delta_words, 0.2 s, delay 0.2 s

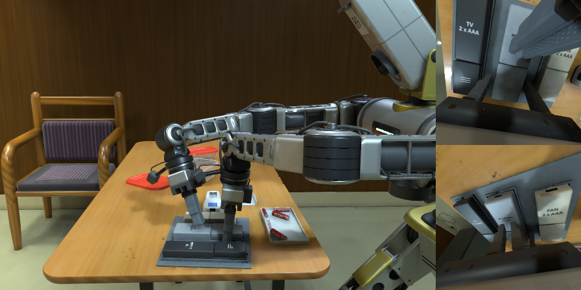R -47 388 860, 32 90 -30, 19 25 95, 12. L 24 409 852, -10 99 1, 5 0 100, 69. Base. Camera 438, 0 23 97, 100 0 0

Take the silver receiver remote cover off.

R down 2 open 1 L up 1 close 26 B500500500
